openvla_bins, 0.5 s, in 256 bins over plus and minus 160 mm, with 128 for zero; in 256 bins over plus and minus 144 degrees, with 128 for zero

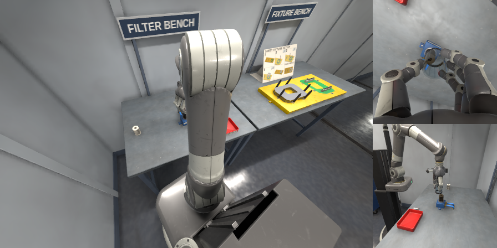R -2 -111 793, 0 63 78, -71 55 -45, 52, tips 0 -37 175, 30 22 178, 0 38 178, -30 21 178. Camera 1569, 0 -63 -77

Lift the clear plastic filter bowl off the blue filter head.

129 194 97 128 140 143 61 128 128 128 128 128 128 128 128 128 128 128 128
